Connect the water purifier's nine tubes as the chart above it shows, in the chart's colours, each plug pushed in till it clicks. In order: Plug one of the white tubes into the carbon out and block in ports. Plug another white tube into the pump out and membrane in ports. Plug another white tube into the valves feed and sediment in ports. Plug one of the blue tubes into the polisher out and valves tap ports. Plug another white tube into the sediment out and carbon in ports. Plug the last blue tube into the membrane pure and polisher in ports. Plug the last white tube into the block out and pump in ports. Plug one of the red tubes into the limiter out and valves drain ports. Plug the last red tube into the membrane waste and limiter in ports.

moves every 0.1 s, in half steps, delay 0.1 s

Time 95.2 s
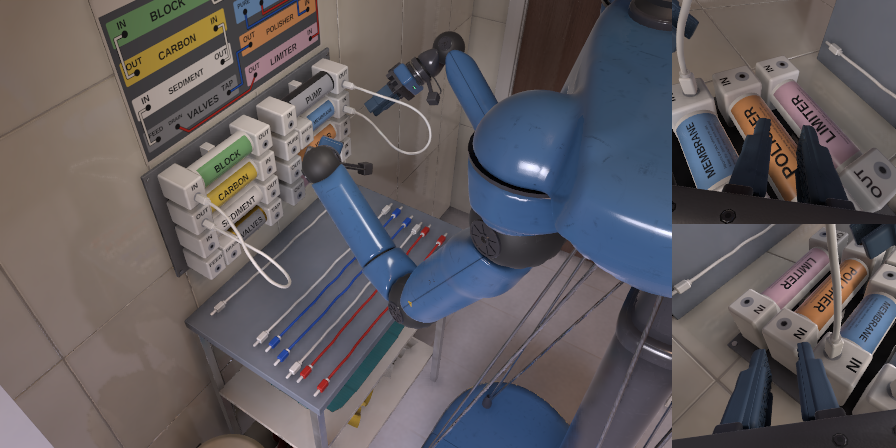C545 R514711554420560489459434437025e596705493 L485714513498559581460573445025e530705402

R492626498533514499500 L442578425476496525500
R488624491534514502500 L439576426476496525500
R483622486534514502500 L435578425475496527500
R476618480537514498500 L431580426475496527500
R469610474538514495500 L425580427475496529500
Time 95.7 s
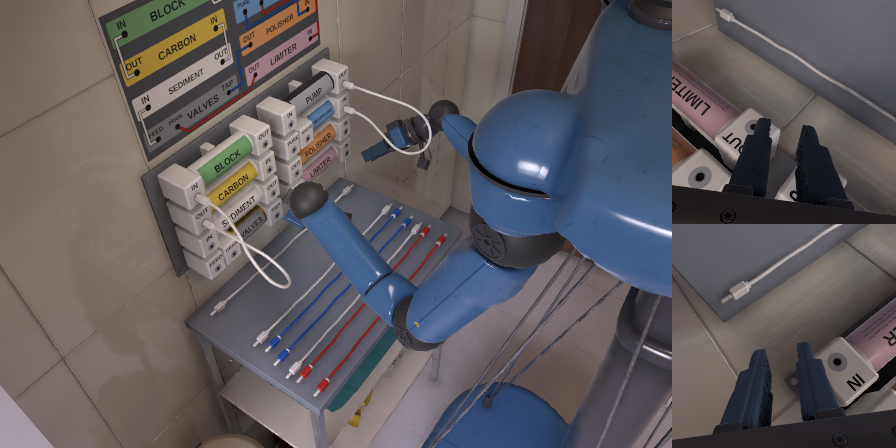C545 R510746552421558517451456425025e603711475 L468736492479573565447547430025e532708394

R460594468534512487500 L421582426475496529500
R454570467529508480500 L420580430475496529500
R449544472523502472500 L418574436477496528500
R452522478512500466500 L423564443478498526500
R462506487504500464500 L436552456482498523500
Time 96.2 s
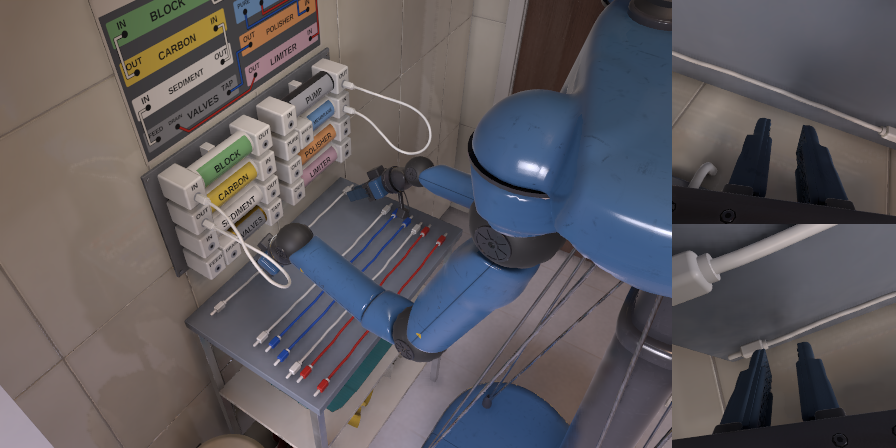C545 R499766544433564538442487420025e597711473 L446758473458578546441515421025e529708391

R475500494501500469500 L452538468486498517500
R488498497497500479500 L468522478491500510500
R494496499497500487500 L482510490497500505500
L493504496
R500498500
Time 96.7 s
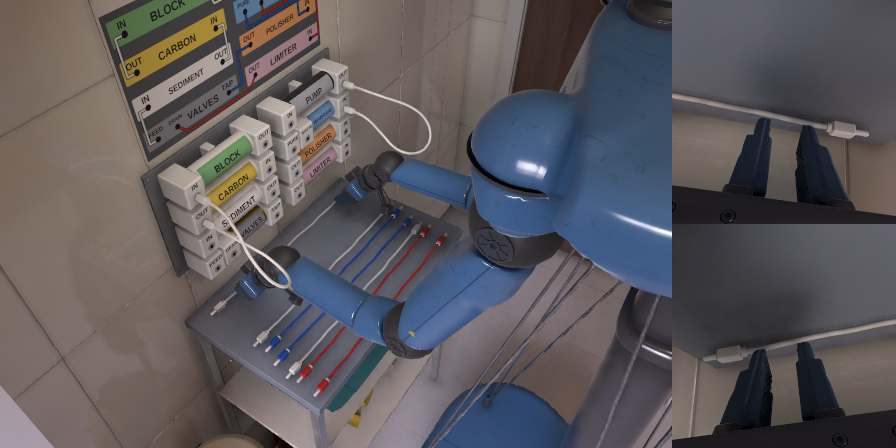C545 R493766543448576539440500420025e589708476 L436766466449577539440501420025e526707392

hold
hold
R476514517506500510500 L477512517506498512500
R452524532512500517500 L455522533510498519500
R452518532509500512500 L455518533507500512500
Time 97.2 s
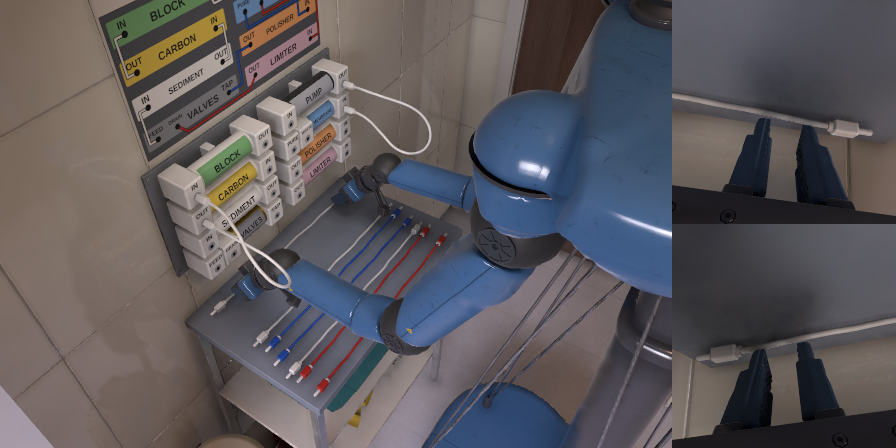C545 R488769546444571542440500420025e585706478 L431768469443571541441499419025e523705395

R465508525 L465508525
R482508514 L482508514
R495512503 L495512503
L502508499
R507510496 L505502497
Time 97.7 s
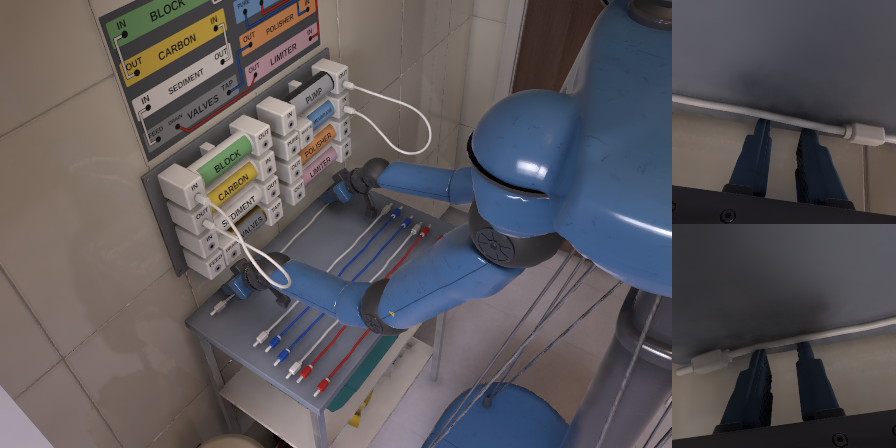C545 R483771550442569543440500420025e579703482 L427771472442570542441499419025e517701400

R525510481 L524502483
R547510466 L547502468
R562510455 L559500458
R564510453 L562498455
R561510457 L559498456
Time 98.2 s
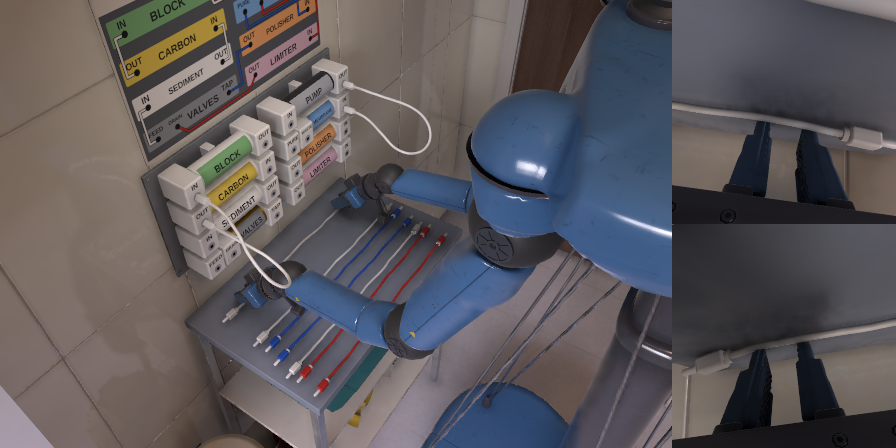C545 R494771542442569544440500420025e592710473 L439771464442570542441499420025e531709389

R554508461 L554498463
R535496475 L532488479
R515482489497502497500 L508476492500496500500
R508470502495516497500 L497470493499482496500
R511470507493534494500 L495470486497466493500
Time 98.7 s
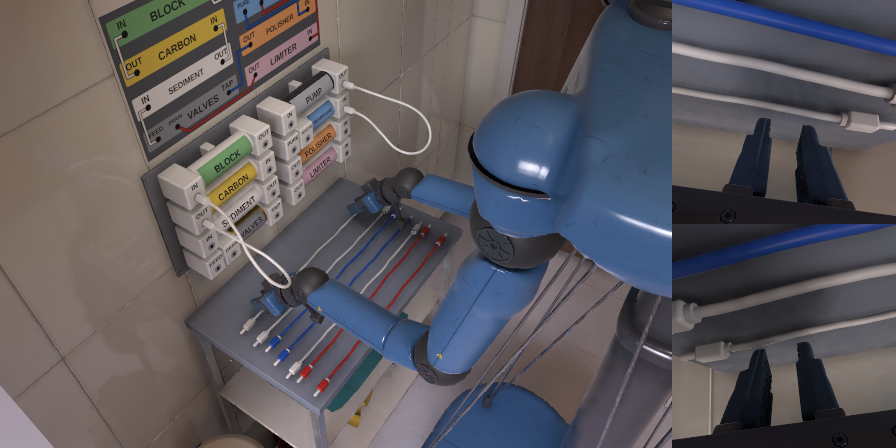C545 R503767537445571545436499423025e601712467 L446767458441571538446500416025e539712382

R516480510494546492500 L494480480496454491500
R520492511492552492500 L495494476496446489500
R520502511489554493500 L497502479497444487500
R519506508489556495500 L499506479499444487500
R519506506486556497500 L499506479501444488500
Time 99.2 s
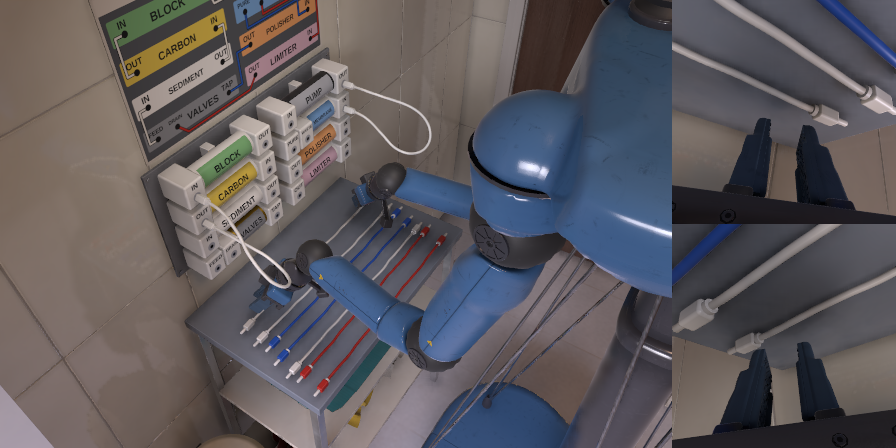C545 R508765540475578558408499462025e593710469 L445765452437578506492501400025e535710390

R519506506486554497500 L499506479501444486500
R518506504488554499500 L500506482503444486500
R518506504487554501500 L502506482503446488500
R515506506485554501500 L500506484505446489500
R513504507487554501500 L499504487507446489500
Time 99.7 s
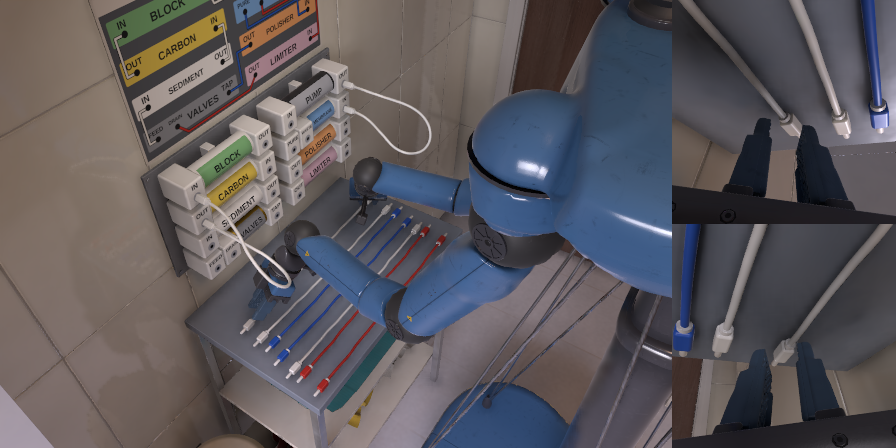C545 R512767541505585552401498514025e580705475 L445767447452585478544502410025e526704401

R509502506489550504500 L498502489507446489500
R504500507488548506500 L496500493509450490500
R500498508491540504500 L492496498508460494500
R498496510493530503500 L492496500505468495500
R497496505495522503500 L493496503505478497500
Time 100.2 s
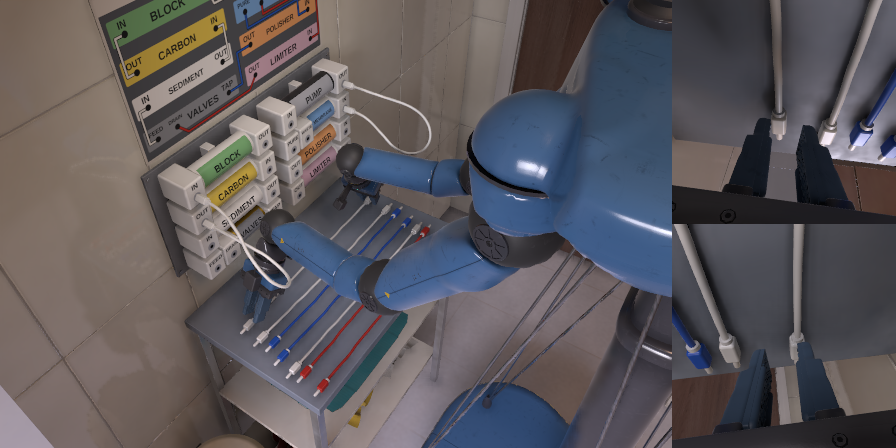C545 R513767544521590539415498553025e569697483 L443767445470590467578502437025e515696409

R497494503497514503500 L495496503503486497500
R500496502498506501500
hold
hold
L500498500
hold
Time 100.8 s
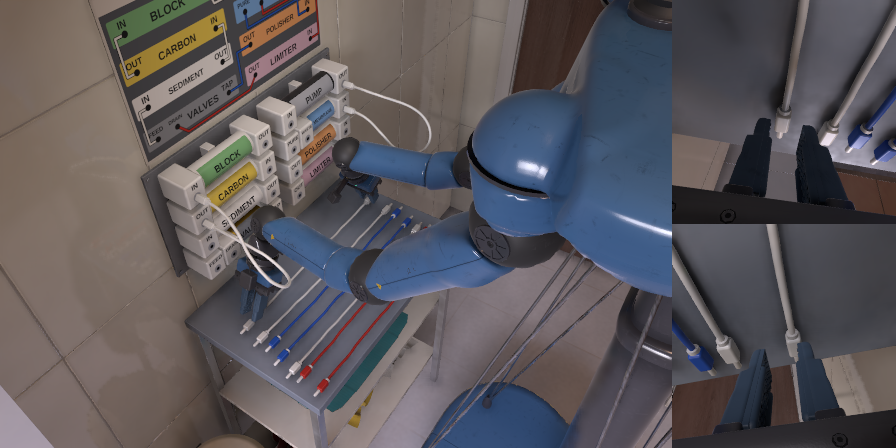C545 R513767544523591536419498558025e567696485 L443766446474590466581502442025e513694410

hold
R497510514503500505500 L495512495505496505500
R495520523506498508500 L490524491508492508500
R496522518 L491526494505494505500
R499520506501500502500 L496520499
R500514500 L500512500
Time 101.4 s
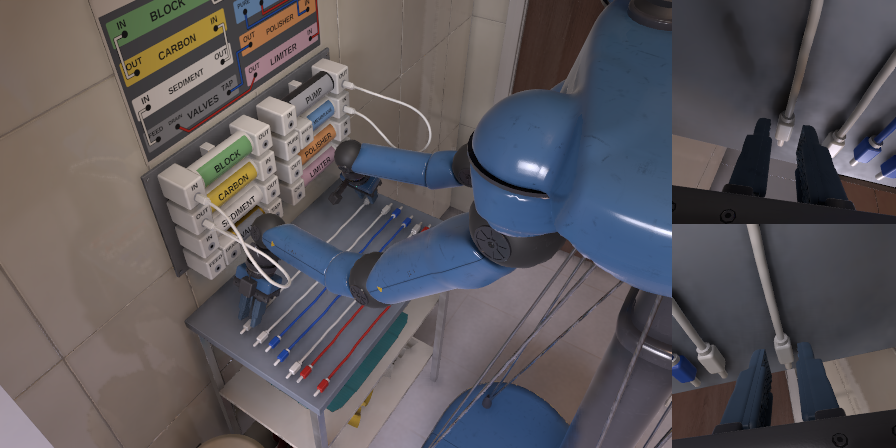C545 R512770548519590538418493557025e567695486 L441771445472591468583507445025e513695409

R500508498 L500506500
L500502500
hold
hold
R500500500500500500475 L502500500500500500475
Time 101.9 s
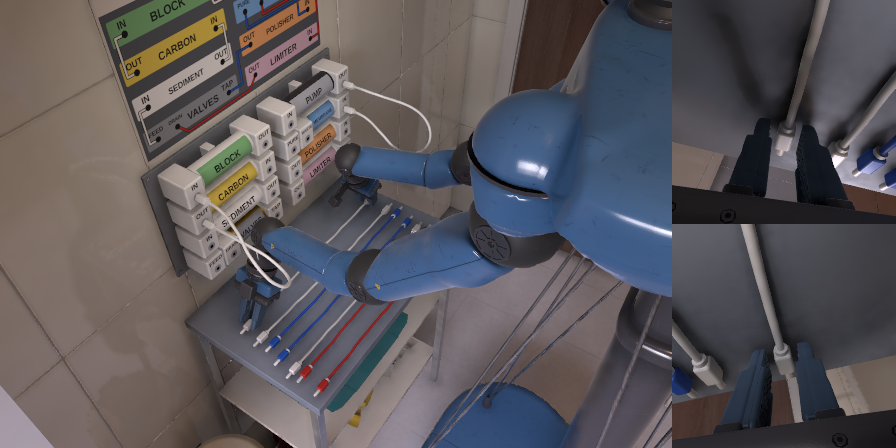C545 R512772548519590538419493558025e566694487 L441772445472591469583507445025e512694410

hold
L500498500
hold
hold
hold
hold
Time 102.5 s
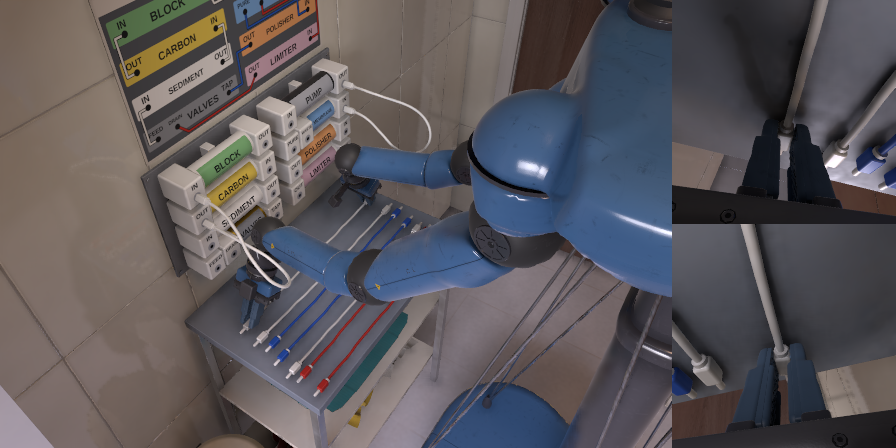C545 R512772548519590538419493558013e566694487 L441772445472591469583507445013e512694410

hold
R502486499500498500500 L501488496500500502500
R504464493501496502500 L504466493501502504500
R508454481505492505500 L510458482502508509500
R516454465508484510500 L518464465504516517500
R521456454511480513500 L523470454507522524500
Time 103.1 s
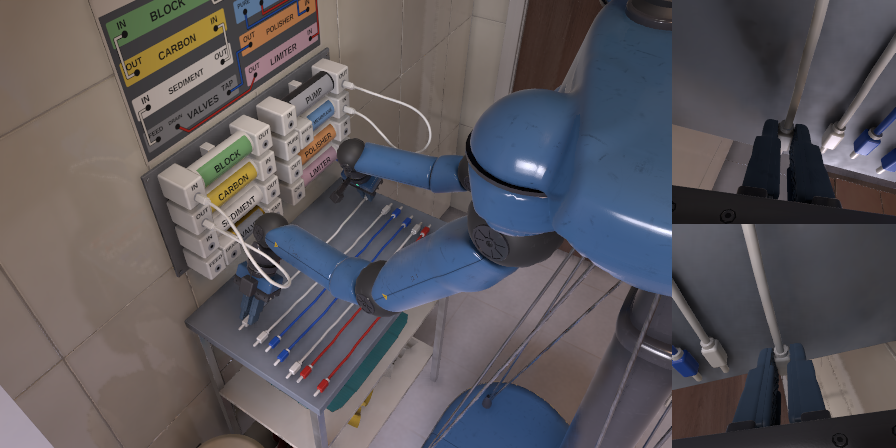C545 R513765545514590541416489553013e576702480 L442766442466589471580512442013e521703401

R516452450513476515500 L522472448510526529500
R499442451511468521500 L516476442513530534500
R481436450511462523500 L507480442519534535500
R460434452509460525500 L500482449523538532500
R446436448506460526500 L492480457525542526500
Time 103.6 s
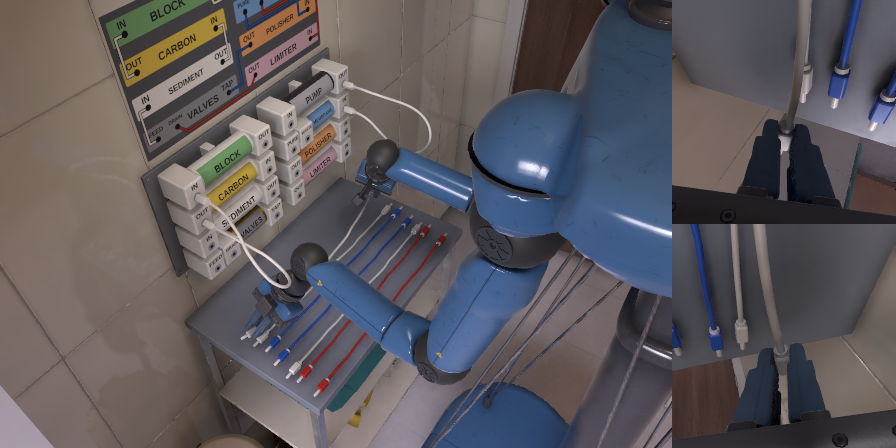C545 R513750531484585550409468525013e595711467 L447759428437578497554541426013e547714375

R438444440504460526500 L485476466526544520500
R436454432502460525500 L483470476527542515500
R434464423500460525500 L482464488525542508500
R433472417498462524500 L482460496523542505500
R428480405495462523500 L486454507522544501500
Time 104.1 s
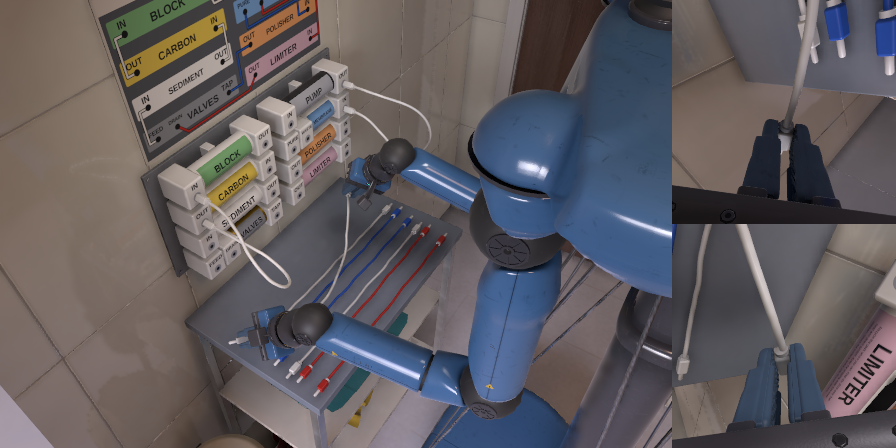C545 R497737515450576541415448493013e599712464 L443752421433565537519563425013e556714369

R422484395492460525500 L490450518521546497500
R417490390490460524500 L492448527520548494500
R417494388491460522500 L493448531518546494500
R417496388489462520500 L495446532516546491500
R419496391487462520500 L495446532514546491500
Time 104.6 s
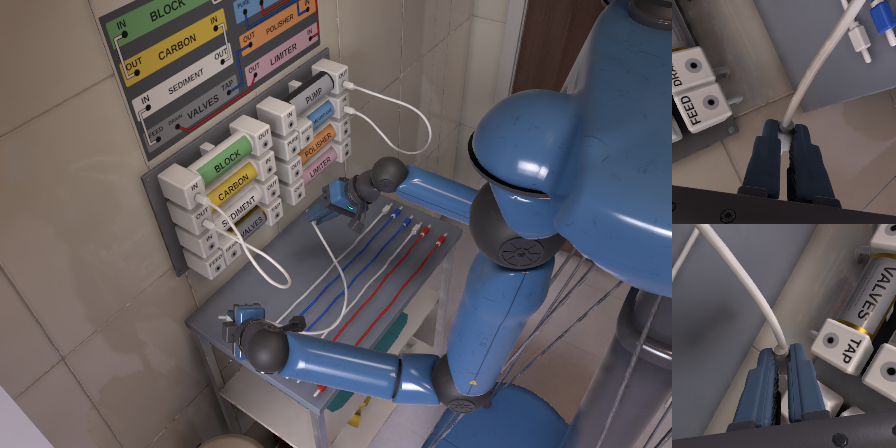C545 R474733483423563509438429467013e595712462 L440737426462554575489578439013e539713372

R419496391486462517500 L496444534512544491500
R419496391484462517500 L501444539511542488500
R419494397484464515500 L506442543511538490500
R423492406485468513500 L512440546508532492500
R433492427487474511500 L510448545508526494500
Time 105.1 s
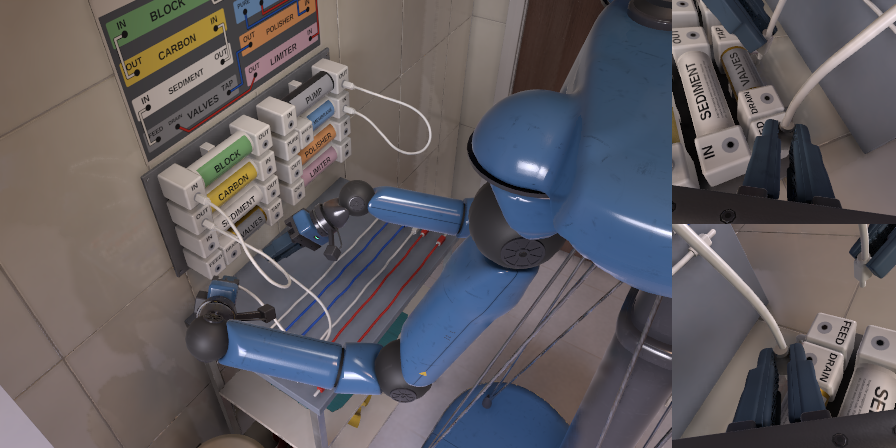C545 R451732453417549474463416460013e578706461 L440721437499546589475586455013e518707375

R442494451490480508500 L505460542505518495500
R456496477493486503500 L497474532503510497500
R470498497496494501500 L491488522
R485500503 L493496511502502500500
R496498501500500500500 L497498503
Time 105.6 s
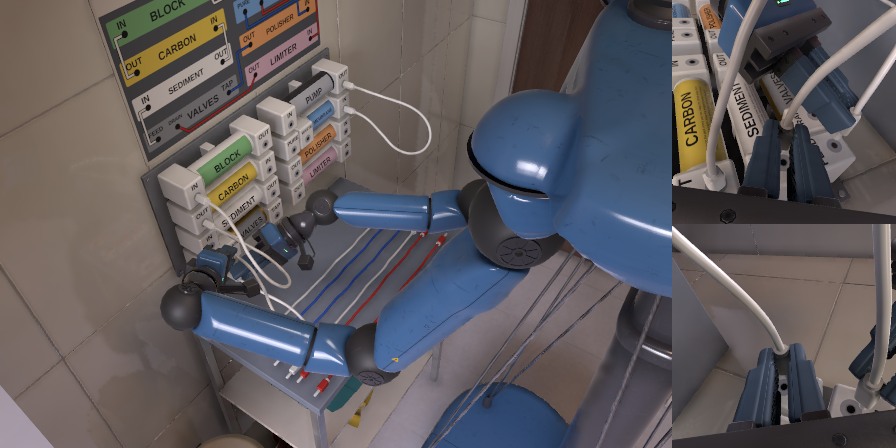C545 R439731445419542459473412462013e566699462 L440714446512543590473588462013e510703378

R502498500
hold
hold
hold
hold
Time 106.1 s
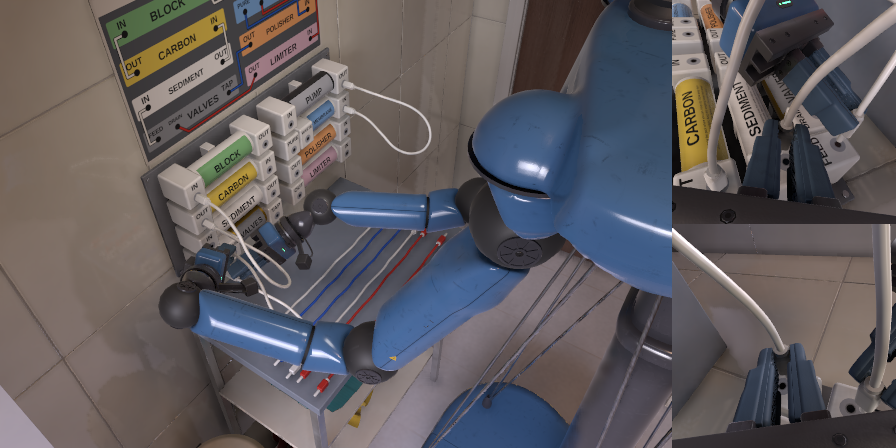C545 R439730445419543459473412462013e566699462 L440713446512542590472588462013e510703378

hold
R494508507 L492508500
R488516516 L483514502
R484512517 L478510507498498500500
R482504514 L479504511
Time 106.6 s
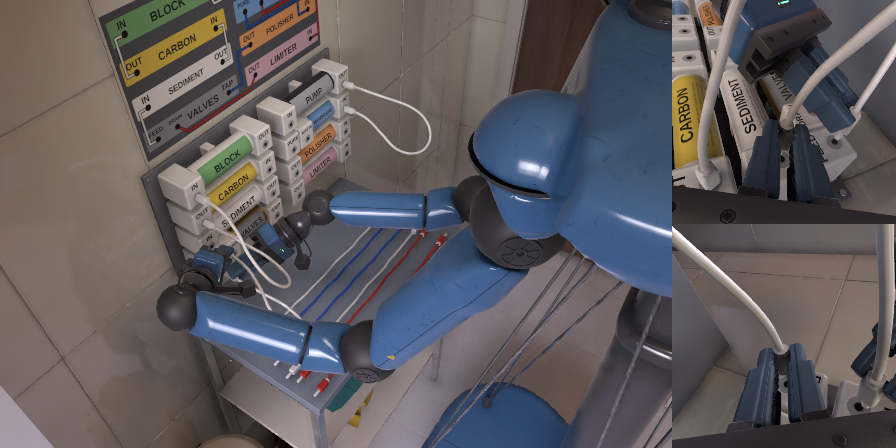C545 R437733447419542459473412462013e563697463 L437715446512542590472588462013e507701379

R482500516 L480498514
R477498517 L478498515
R468500523 L468500521
R463500526 L461500526
R468500523 L466500521
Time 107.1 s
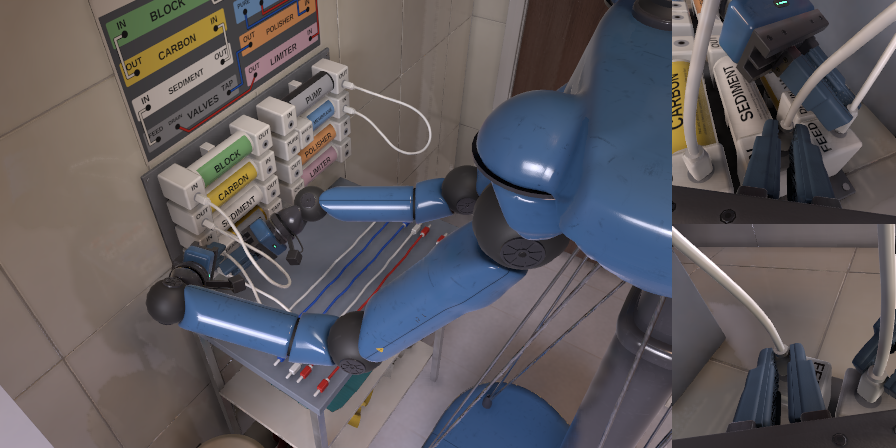C545 R433733450420543458473412462013e557693465 L433716449513543589473588461013e502698381

R476500517 L474500516
R486500507 L486500507
R498500500 L496500499
R500500500 L498500500
hold
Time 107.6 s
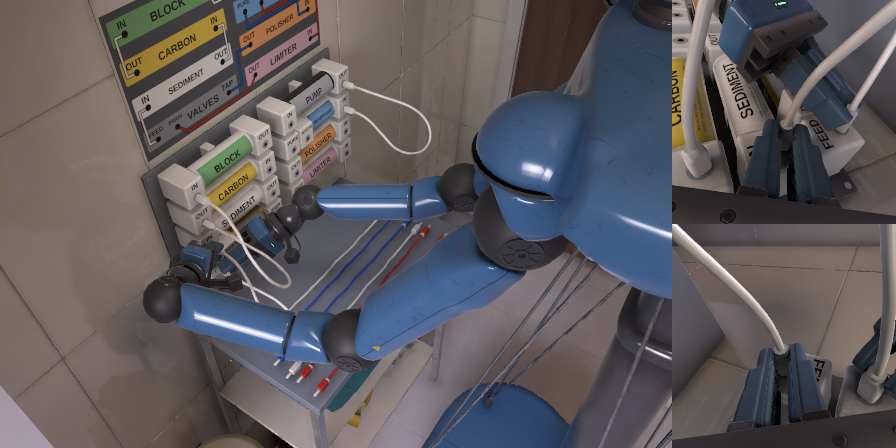C545 R432733450420543459473412462013e558693465 L432716450513543589473588461013e503698381

hold
hold
L498502500500500500500 B500500500
hold
hold
